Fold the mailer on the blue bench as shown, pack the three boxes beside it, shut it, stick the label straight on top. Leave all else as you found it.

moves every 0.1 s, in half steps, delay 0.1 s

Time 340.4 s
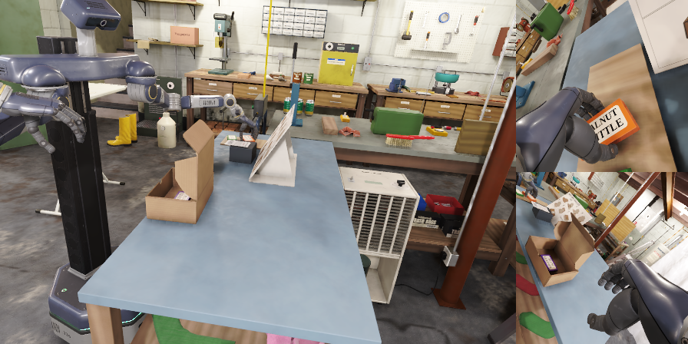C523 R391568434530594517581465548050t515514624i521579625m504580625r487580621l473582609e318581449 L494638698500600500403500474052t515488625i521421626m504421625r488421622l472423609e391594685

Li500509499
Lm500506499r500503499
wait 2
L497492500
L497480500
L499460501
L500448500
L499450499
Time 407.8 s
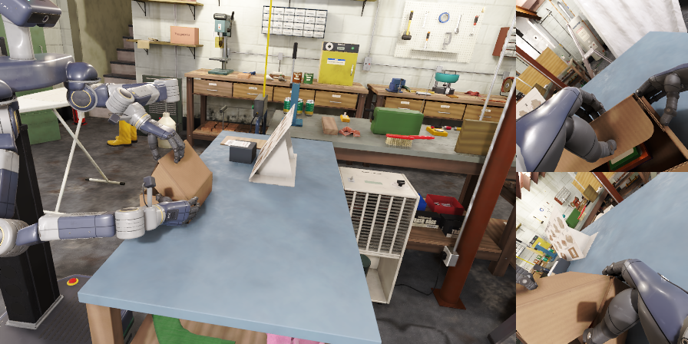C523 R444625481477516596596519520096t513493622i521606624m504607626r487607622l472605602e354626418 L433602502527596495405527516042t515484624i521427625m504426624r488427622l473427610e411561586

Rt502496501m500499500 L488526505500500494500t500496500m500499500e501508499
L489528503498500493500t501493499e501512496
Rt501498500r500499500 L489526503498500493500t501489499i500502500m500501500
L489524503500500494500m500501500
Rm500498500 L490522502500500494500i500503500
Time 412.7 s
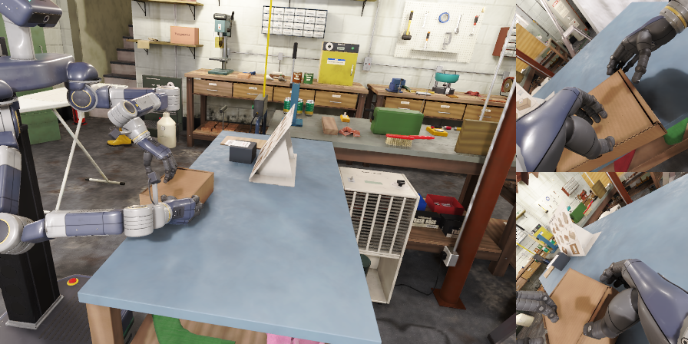C523 R448624477469527591595512528075t515502624i521591625m504592625r487593622l472596607e362620414 L426617501507600498402507517031t515477625i521431626m504431626r488429622l473427610e412567584

R518478473482480476500t500512500m500488500r500488500l500489501 L513466482498498482500t501491498i500506499m500504499e504476477
R517478475480480477500t500511500m500488500r500488500l500487500 L512472481498498482500t500498500i500501500m500501500
R513478477482480478500t500499500i500498500m500500499r500501500l500498501 L512478481498498482500t500493499i500503500m500502500
R510478477482480478500t500507499i500491501m500499499r500504500l500502500 L510486482498498482500t499502501i500497501m500499501
R506480478480480477500t499500500i500496500m500496500r500496500l500496500 L510492485498498482500m500499500
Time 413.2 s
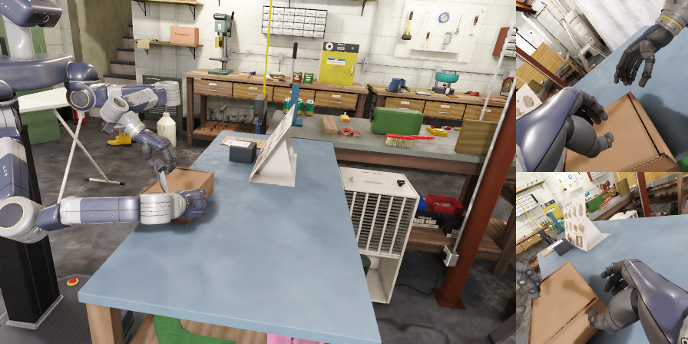C523 R453619469461550577589498546054t515518624i521598625m504575625r488576622l472579609e374608412 L430608496524597497404525515022t515472624i521435625m504434625r488432622l473430610e414562577

R502480480480480477500t500503500i500490500m500496501r500495500l500497500 L509494487498500482500
R499482480482480478500t500502501i500490500m500496501r500495500l500496500 L508498485498500482500
R496482480482480478500t500503500i500489500m500498500r500497500l500496500 L506500487498498482500t500501500
R496480480482480476500i500489500l500496500e514464494 L506502490498498482500e500498479
R496482480482480476500i500489500e512464492 L508502491498498482500
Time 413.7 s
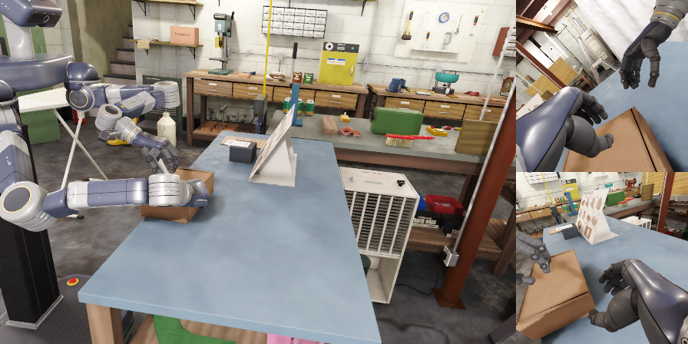C523 R454614462461571558577490563042t515521625i521584626m504573626r488574622l472577609e380598410 L434606491541591495410541513025t515473624i521433626m504433625r488432622l473430610e415562570

R495484482482480478500t501507499i500497500m500497500 L505502491498498482500
R496484483482480478500t502520495i499493499m500494499 L505502491496498483500
R496482483480480477500t500501500i500497500m500499500 L507500493496498483500
R496482483480480477500t499493501i500496500m500502500 L507500495498498482500
R496484483482480478500 L505500494498500482500
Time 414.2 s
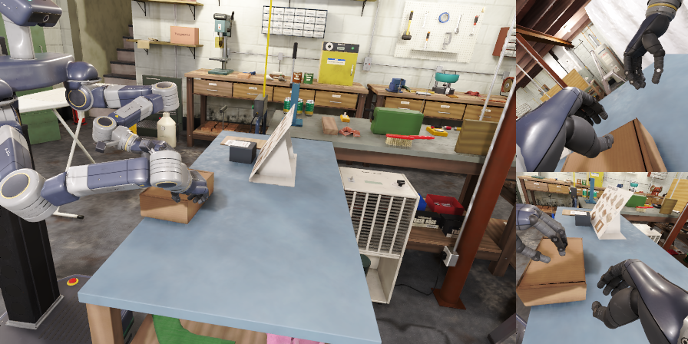C523 R454611456469588537560488579021t516535622i521572625m504568625r488572622l472574610e382590408 L437607488556583494418556510025t515474624i521433626m504433625r488432622l473430610e415563565

R496484483482480478500 L504500493498498482500
R496484483480480477500 L504502496498498482500e499500475
R495484482480480477500 L503502494499498483500
R493486483482480478500 L505498494498498482500
R493486483482480478500 L505500494498498482500
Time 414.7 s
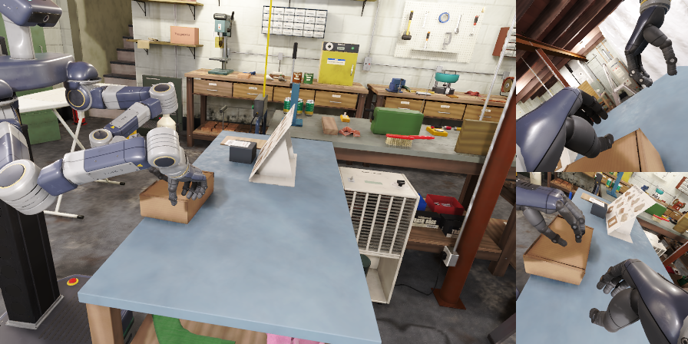C523 R454607449485598515541492591034t515523624i521571625m504571625r488572622l472574610e382584406 L439607486569572493429570507025t515474624i521433626m504433625r488432622l473430610e415564558

R495488485483482480500 L504502496498500485500
R497490489485484484500e495486493 L501502496498500487500
R497492495491490489500e498484493 L500500497500498492500
Re500492497
R497498500 L499498501499500499500
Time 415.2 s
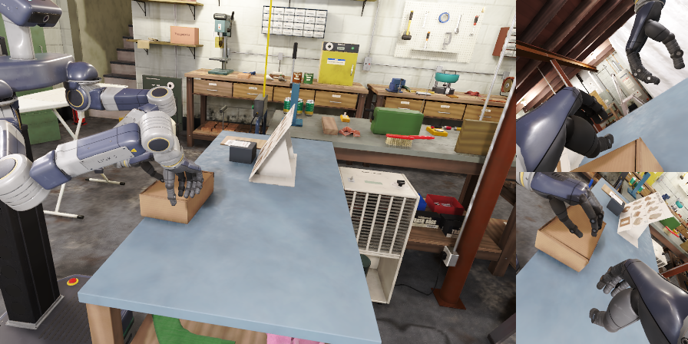C523 R454604445500600500526500597034t515522624i521571625m504571625r488572622l472574610e381580404 L441607484578562493438579505025t515474624i521433626m504433625r488432622l473430610e415566554

hold
L499500504
hold
hold
R497498506 L497500506
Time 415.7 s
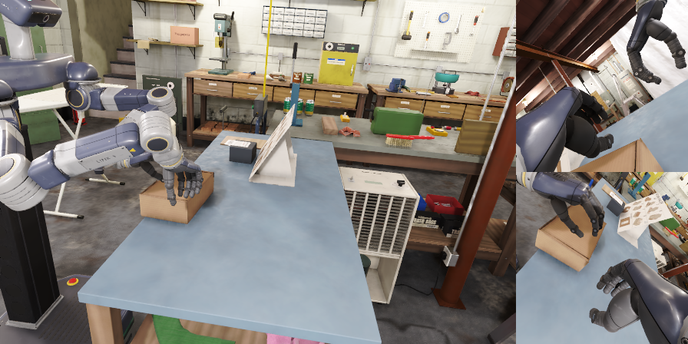C523 R454604445500600500526500597034t515522624i521571625m504571625r488572622l472574610e381580404 L441607484579561493439579505025t515474624i521433626m504433625r488432622l473430610e415566554

hold
hold
hold
hold
B500502500
B500508499
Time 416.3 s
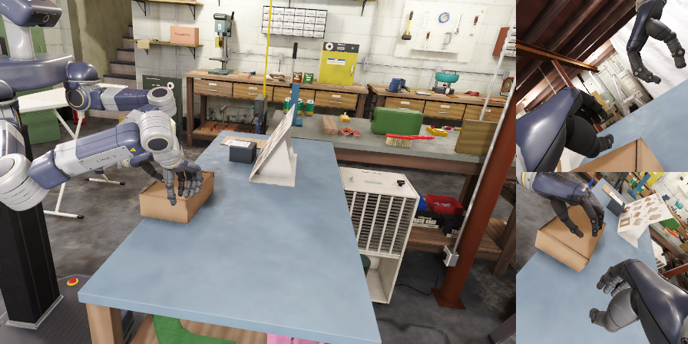C523 R454604445500600500526500597034t515522624i521571625m504571625r488572622l472574610e381580404 L441607485579561493439579505025t515474624i521433626m504433625r488432622l473430610e415566554

L499498504 B499515499
L500498508500500500500 B499522498
B499528498
B498534497
B498539497
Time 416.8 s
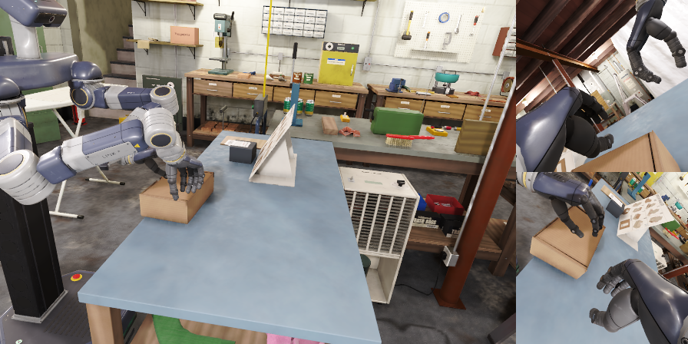C523 R454604454500600500527500596034t515522624i521571625m504571625r488572622l472574610e381580413 L442607493578562493439579506025t515474624i521433626m504433625r488432622l473430610e415566563

L496498502 B498544497
B498549496
B498554496
B498558495
B497562495
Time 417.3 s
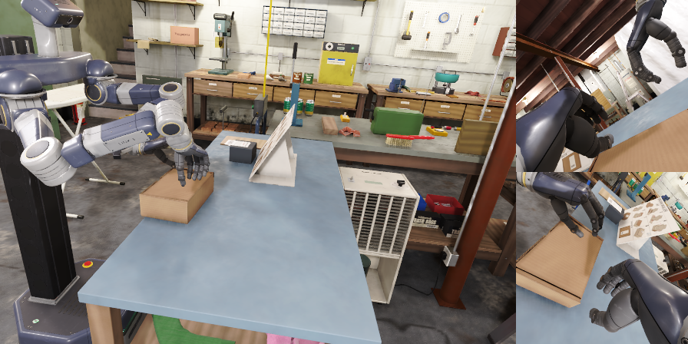C523 R454604477500600500528500596034t515522624i521571625m504571625r488572622l472574610e380580437 L442607517578562492439579506025t515474624i521433626m504433625r488432622l473430610e417566587

B497565495
B497567495
B497568494
B497570494
B497571495
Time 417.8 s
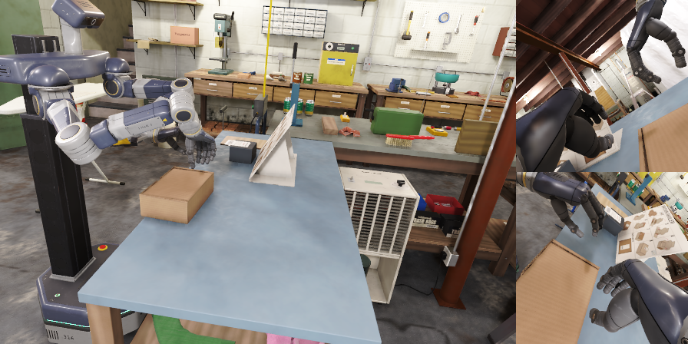C523 R455604511500600500530500595034t515522624i521571625m504571625r488572622l472574610e380580473 L444607551578562490439579508025t515474624i521433626m504433625r488432622l473430610e420566622

B497571495
B498570494
B498569494
B497567495
B497564495
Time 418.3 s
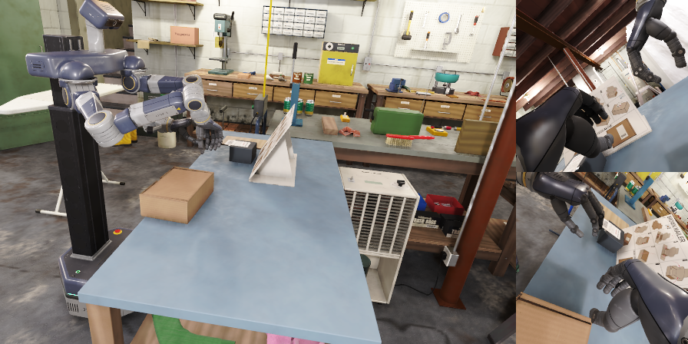C523 R457604547500600500532500595034t515522624i521571625m504571625r488572622l472574610e382580511 L447607588578562488439579509025t515474624i521433626m504433625r488432622l473430610e425566659

B497561495
B498558495
B498554496
B498550496
B498545496
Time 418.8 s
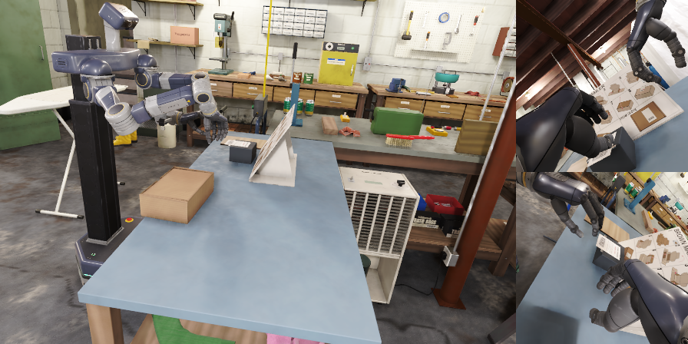C523 R459604578500600500534500594034t515522624i521571625m504571625r488572622l472574610e383580543 L450607619578562487439579510025t515474624i521433626m504433625r488432622l473430610e429566690

B498539497
B498533498
B499527498
B499521498
B499515498
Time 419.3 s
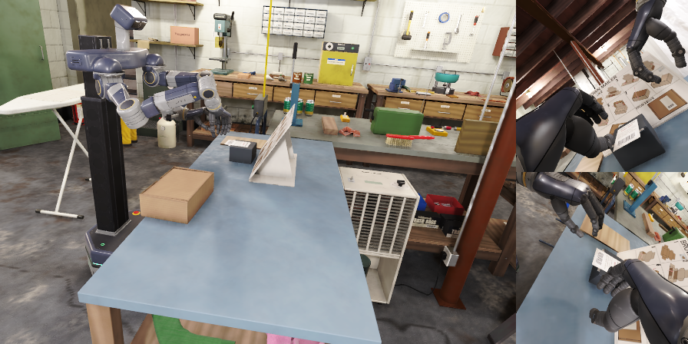C523 R461604598500600500535500594034t515522624i521571625m504571625r488572622l472574610e384580563 L452607639578562486439579511025t515474624i521433626m504433625r488432622l473430610e432566710

B500509499
hold
hold
hold
hold
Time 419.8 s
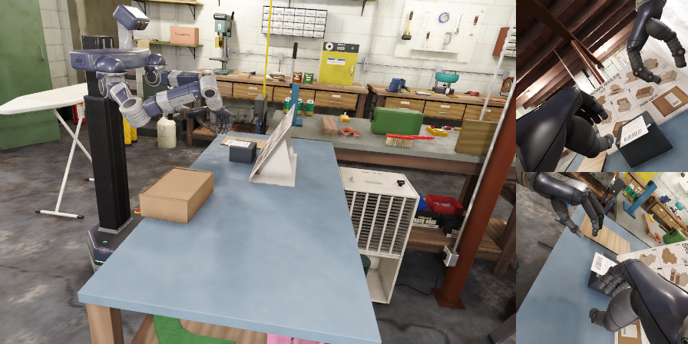C523 R462604601500600500535500594034t515522624i521571625m504571625r488572622l472574610e385580567 L453607642577562486439579511025t515474624i521433626m504433625r488432622l473430610e433566714

hold
hold
hold
hold
L504512498498500493500
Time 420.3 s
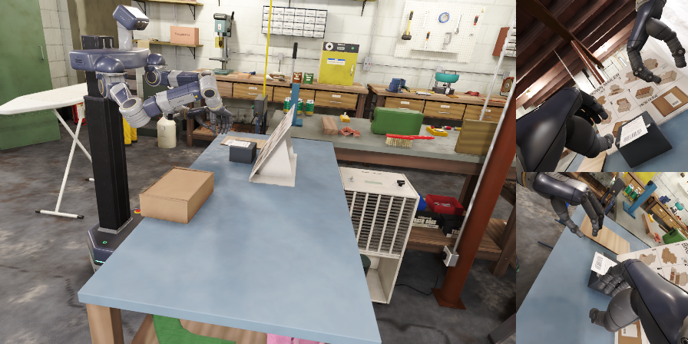C523 R461604601500600500535500594034t515522624i521571625m504571625r488572622l472574610e385580567 L453607642577562486439579511025t515474624i521433626m504433625r488432622l473430610e433566714

L512526495496500486500
L521540492496500480500
L526550489496500475500
L526554489496500472500e487562478
L526552489496500475500e484578488
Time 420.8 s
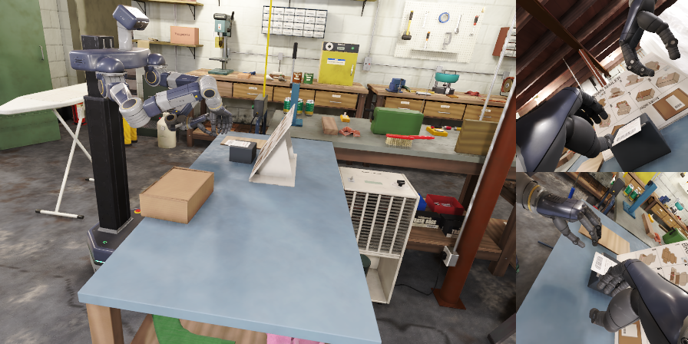C523 R461604601500600500535500594034t515522624i521571625m504571625r488572622l472574610e385580567 L458615640586549484451587509025t515474624i521433626m504433625r488432622l473430610e431574709

L528542493496500480500e486570501
L527528494498500485500e488552505
L525514496498500490500e492534506
L524504497498500493500e495522509
L520500499e498514509
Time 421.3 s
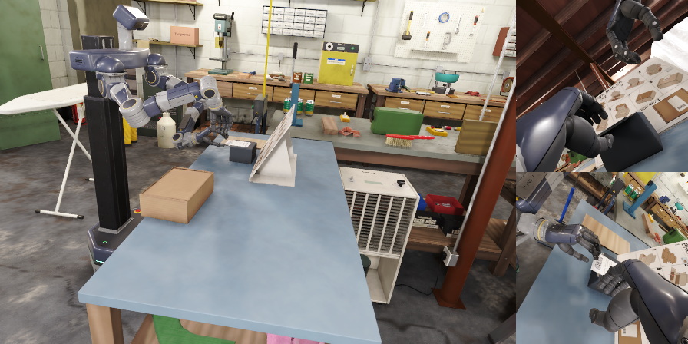C523 R461604601500600500535500594034t515522624i521571625m504571625r488572622l472574610e385580567 L466625637593533484468594506025t515474624i521433626m504433625r488432622l473430610e428590708

L514500499e499510507
L507500501
hold
hold
hold
hold
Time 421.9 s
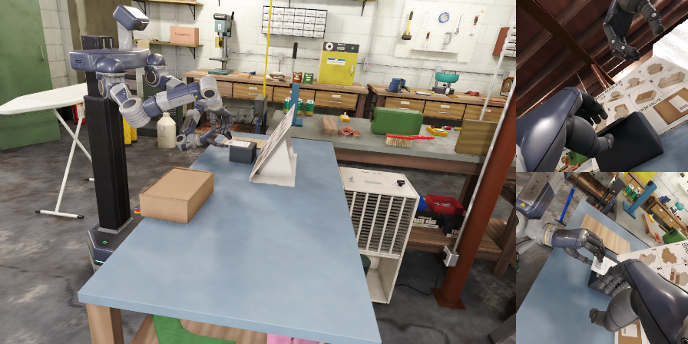C523 R461604601500600500535500594034t515522624i521571625m504571625r488572622l472574610e385581567 L470625636593531484469595506025t515474624i521433626m504433625r488432622l473430610e427592710

L499498501
L497496500
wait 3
Lt500495500i500506500m500505500r500505500l500505500
hold
Lt500495500i500507500m500505500r500505500l500506499
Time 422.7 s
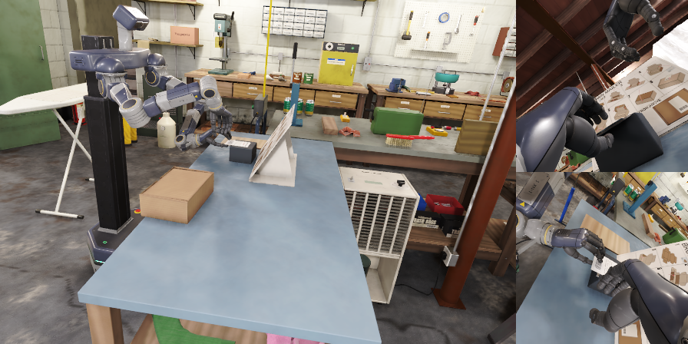C523 R461604601500600500535500594034t515522624i521571625m504571625r488572622l472574610e385581567 L469625636593531484469595506021t515472624i521435626m504435625r488434622l473432610e427592710

Lt500496500i500507500m500505500r500505500l500506499
Lt500496500i500507500m500505500r500505500l500506500
Lt500496500i500507499m500505500r500505500
Lt500496500i500507499m500505500r500506500l500504500
Lt500496500m500505500r500505500l500505500
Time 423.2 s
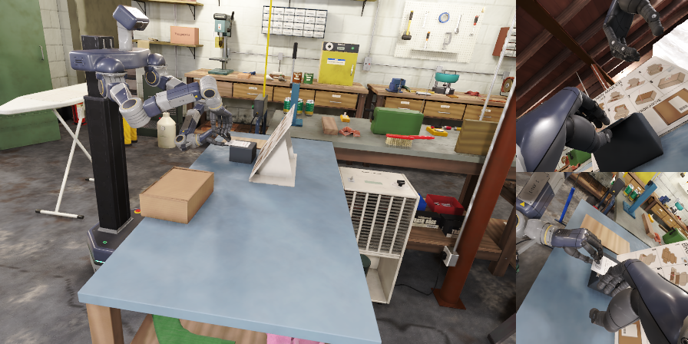C523 R461604601500600500535500594034t515522624i521571625m504571625r488572622l472574610e385581567 L469625636593531484469595506005t515465624i521446626m504443625r488442622l473440609e427592710

Lt500495500m500505500r500506500l500505500
Lt500495500i501500500m500505500l500505500
Lt500494500
Lt500496498i500503499m501501499r500505500l500505500
Lt501490496i499507498m501503498l500504500
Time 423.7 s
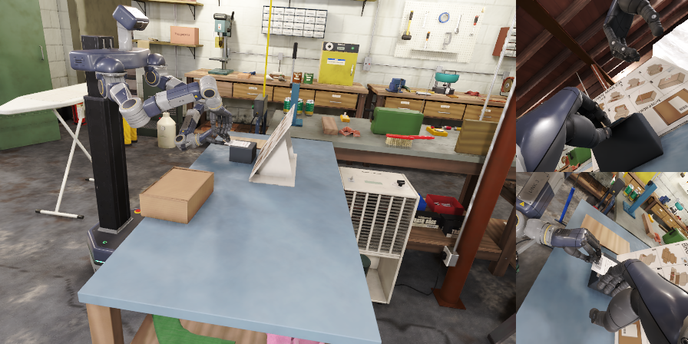C523 R461604601500600500535500594034t515522624i521571625m504571625r488572622l472574610e385581567 L469625636593531483469595506000t515462625i522447626m503448626r487448622l472447609e427592710

Lt502484493i499511496m501505497r500503499
Lt502481493r501503498
Li499509496r501504498
Lr501503499
Li498509496
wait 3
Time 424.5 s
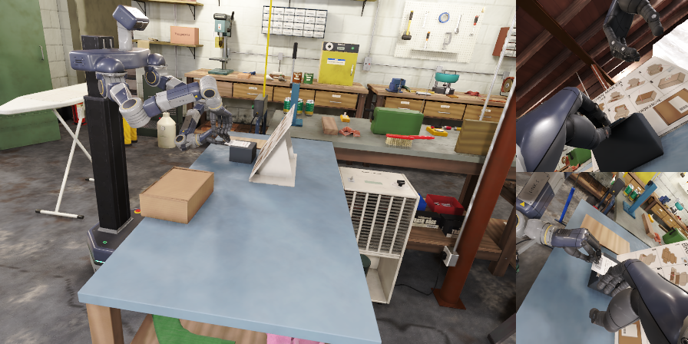C523 R461604601500600500535500594034t515522624i521571625m504571625r488572622l472574610e385581567 L469625636594531484469595506000t515460624i520449625m504449625r488450622l472451609e427592710

hold
L497494503
L495482503
L492470503499500499500
L489462503
L485454505
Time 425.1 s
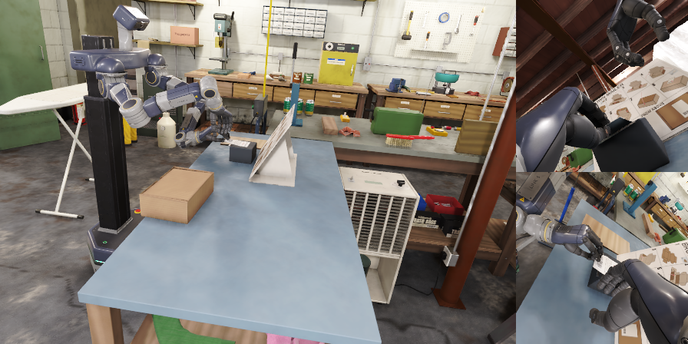C523 R462604601500600500535500594034t515522624i521571625m504571625r488572622l472574610e385581567 L469620636594531483470595506000t515459624i520449625m504448625r488452622l472451609e428590710

L482446505e510468506
L475446501t502485495i500511496e509468502
L464452495e504476493
L455460487
L449468479
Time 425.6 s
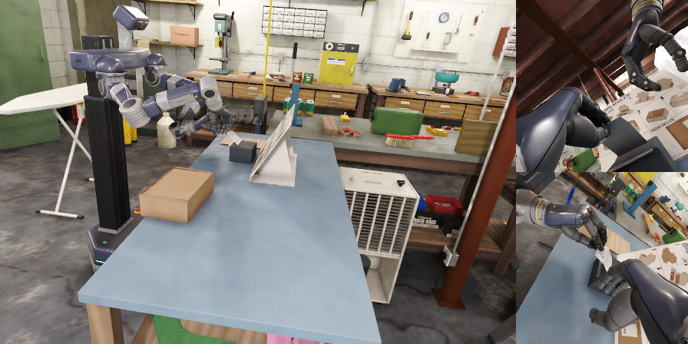C523 R461604601500600500535500594034t515522624i521571625m504571625r488572622l472574610e385581567 L461607635594531483470595505000t515459624i522449626m504448625r488453621l472451609e430583711

L451474477500502500500e492512482
L458480484e491526492
L474486493e493522496
L489492498
hold
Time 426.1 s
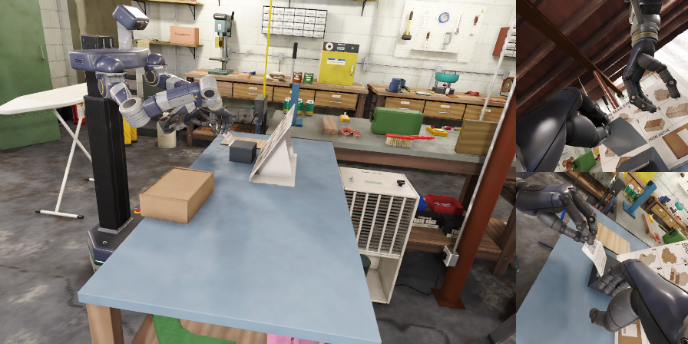C523 R461604601500600500535500594034t515522624i521571625m504571625r488572622l472574610e385580567 L451602631593531483469595506000t515459624i522449626m504448626r488453621l472451609e428586707

hold
hold
B500498500
Lt503485494m500506497 B500493500
B501486500
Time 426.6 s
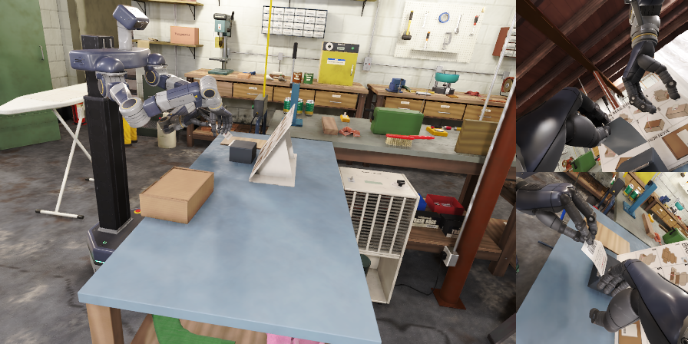C523 R461604601500600500535500594034t515522624i521571625m504571625r488572622l472574610e385580567 L451602630593531482469595506000t515459624i522449626m504448626r488453621l472451609e428586706

B502478500
B502470500
B502463499
L497500497 B502458499
B502453499
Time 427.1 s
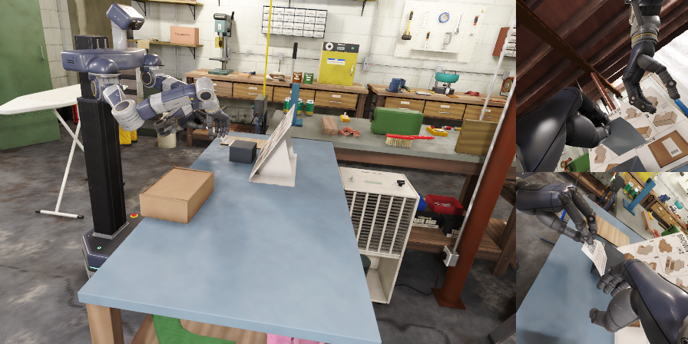C523 R459604585500600500535500594034t515522624i521571625m504571625r488572622l472574610e383580553 L449602614593531482469595506000t516459624i522449626m504448625r488453621l472451609e427586693

B503448500
B503444500
B503440499
B503438499
B504436499
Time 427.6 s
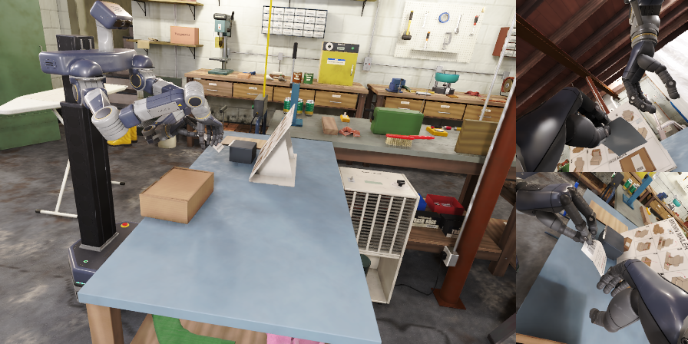C523 R455604554500600500536500593034t515522624i521571625m504571625r488572622l472574610e379580524 L445602583593531482469595506000t516459624i522449626m504448625r488453621l472451609e423586663

B504436499
B504436500
B504437500
B503438499
B503441499
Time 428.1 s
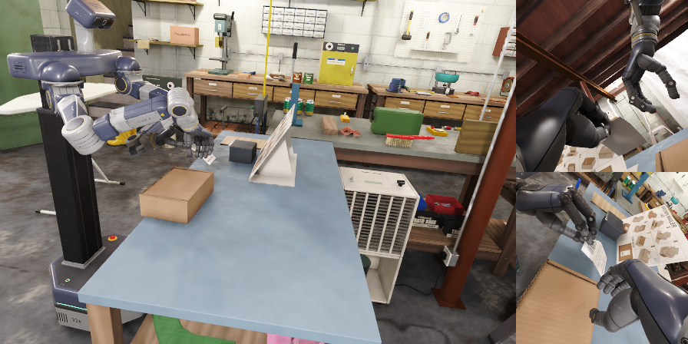C523 R451604518500600500536500593034t515522624i521571625m504571625r488572622l472574610e374580488 L440602547593531482469595506000t516459624i522449626m504448625r488453621l472451609e419586627

B503445499
Lt503486494i498512495 B503450499
B502455500
B502461500
B502467500
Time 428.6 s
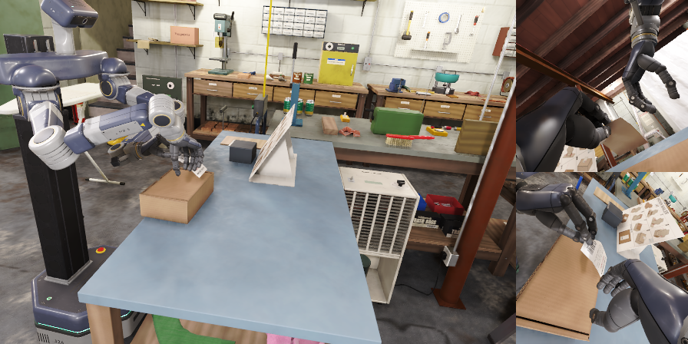C523 R447604490500600500536500593034t515522624i521571625m504571625r488572622l472574610e370580458 L436602519593531482469595506000t516460624i523450625m504448625r488453621l472451609e415586598

B502474500
B501481500
B501488499
hold
hold
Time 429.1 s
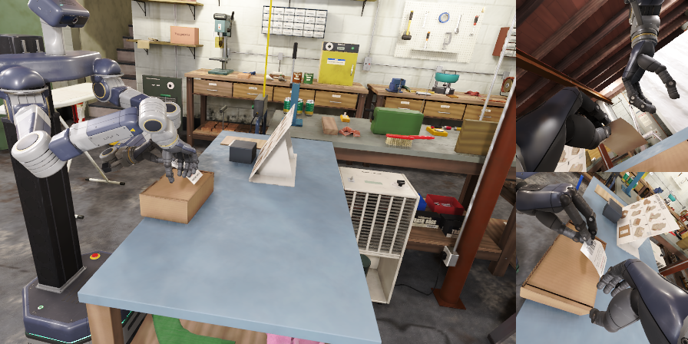C523 R445604478500600500536500593034t515522624i521571625m504571625r488572622l472574610e368580445 L435602507593531482470595506000t516460624i523450625m504448625r488453621l472451609e413586585

hold
hold
hold
hold
hold
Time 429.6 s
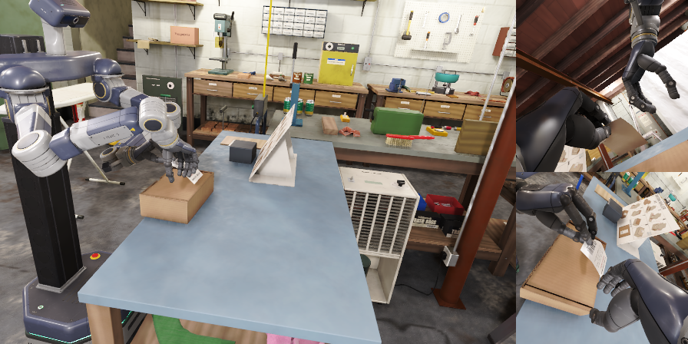C523 R445604478500600500536500593034t515522624i521571625m504571625r488572622l472574610e368580445 L435602508593531482470595506000t516460624i523450625m504448625r488453621l472451609e413586584

hold
hold
L492510500e495522503
R497500503 L486522498e489540503
R496508504 L483528498e485546502
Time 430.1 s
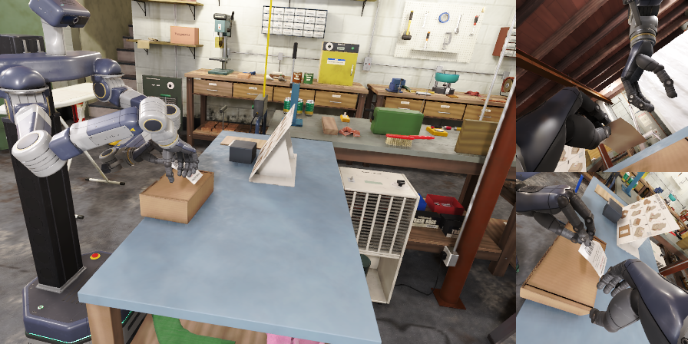C523 R445604478500600500536500593034t515522624i521571625m504571625r488572622l472574610e368580445 L434604507593531482469595506000t516460624i523450625m504448625r488453621l472451609e413588584

R495516509 L484528499e483546504
R494520513 L487526502e486538506
R492520515 L489524503e488532508
R496512510 L488526505e485534508
R499504507 L483528507e481540510
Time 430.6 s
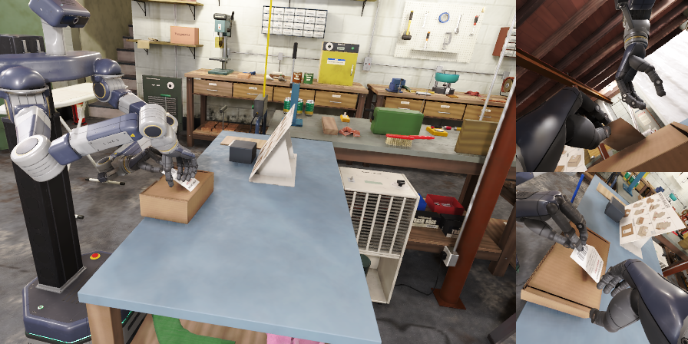C523 R444609481500600500536500593034t515522624i521571625m504571625r488572622l472574610e367584445 L431611507593531482470595506000t516460624i523450625m504448625r488453621l472451609e408599586

R501502517 L485528505e482536508
R502504534 L488524505t504485495i497512495e483530507
R509510562 L490518502e486522506
R515514586 L495512503e489518506
R515514583 L496508504e491518508
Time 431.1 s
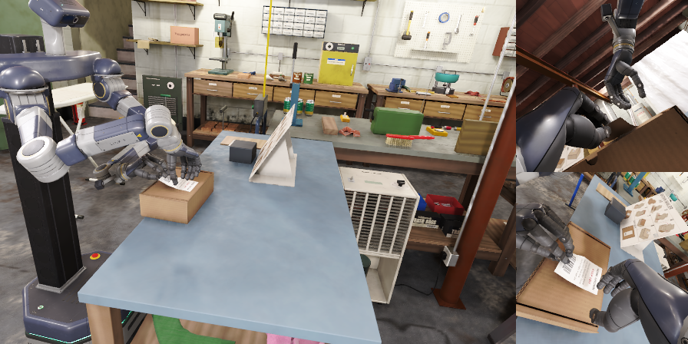C523 R446611491500600500536500593034t515522624i521571625m504571625r488572622l472574610e369585447 L428618508593531482470595506000t516460624i521450626m504449625r488453621l472451609e404608588

R511510563 L497506503e492516509
R503504535
hold
hold
hold
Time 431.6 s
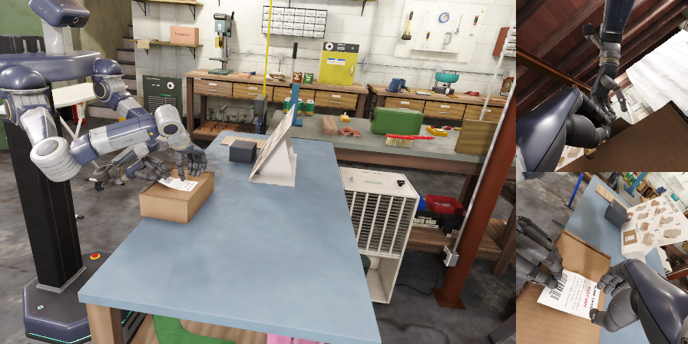C523 R448613502500600500536500593034t515522624i521571625m504571625r488572622l472574610e374586451 L427619508593531482470595506000t516460624i521450626m504449625r488453621l472451609e402611589

hold
hold
R499508507
R501518511
R501526514
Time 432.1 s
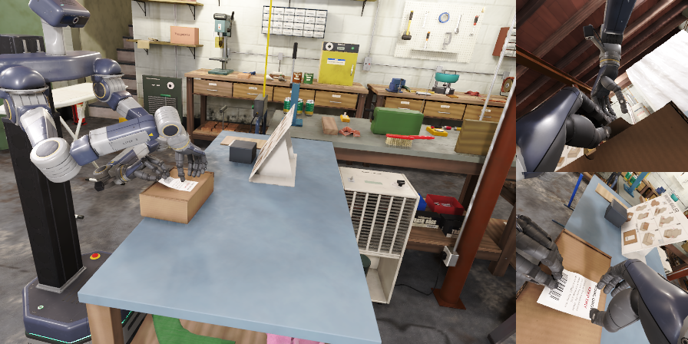C523 R448615502500600500536500593034t515522624i521571625m504571625r488572622l472574610e373587451 L427619508593531482470595506000t516460624i521450626m504449625r488453621l472451609e402611589

R501530514 Lt503485494r500502499
R499526513
R499520507
R497514503 L497500503
R499510501
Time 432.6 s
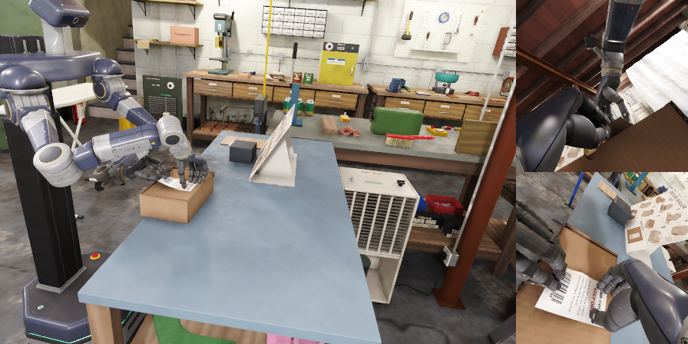C523 R449622505500600500536500593034t515522624i521571625m504571625r488572622l472574610e373591453 L427619508593531482470595506000t516460624i521450626m504449625r488454621l472451609e402611589

hold
hold
Rm500501501 L499498501t501492498i499506498m500502499r500501500
L499496501t500501500i500501500m500501500r500501500e496510507
Lt500502500i500499500m500498500r500498500l500498500e492514509
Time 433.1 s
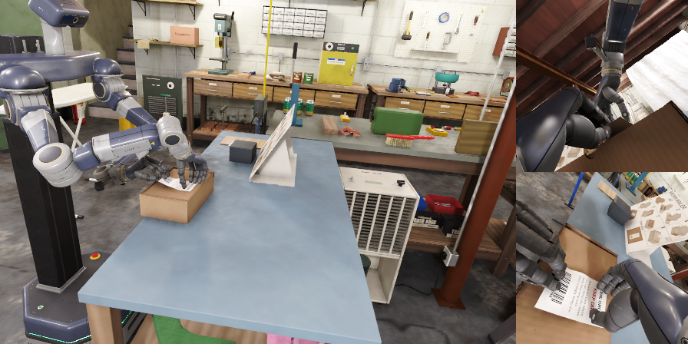C523 R449622505500600500536500593034t515522624i521571625m504571625r488572622l472574610e373591453 L427619508593531482470595506000t515461624i521450626m504449625r488454621l472451609e402611589

Rt501500501i500501500 L500496503t500503500i500494502m500497500r500496500l500497500e492512509
Rm499502501 L500494503t500503500i500492502m500495500r500495500l500495500e492512509
L499494501t500507499i500487500m500491500r500487500l500488501e493512507
Rt501500500 L495496503t500512499i500487499m500489500r500483501l500484500e492512506
L489496503t499511499i500489499m500491500r500487501l500488500e491512508
